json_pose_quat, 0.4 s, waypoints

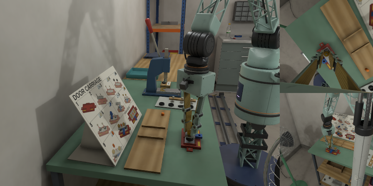R 460 651 878, 0 0 -100, 74 -67 0, 24. Base. Camera 505 1465 1338, 19 -91 -36, -98 -20 -1
{"arm": {"position": [0.460, 0.651, 0.878], "rotation": [0.000, 0.914, 0.405, 0.002], "gripper": 0.024}, "base": [0.000, 0.000, 0.000]}

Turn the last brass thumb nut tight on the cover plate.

{"arm": {"position": [0.461, 0.651, 0.878], "rotation": [-0.001, 0.996, 0.090, 0.002], "gripper": 0.000}}
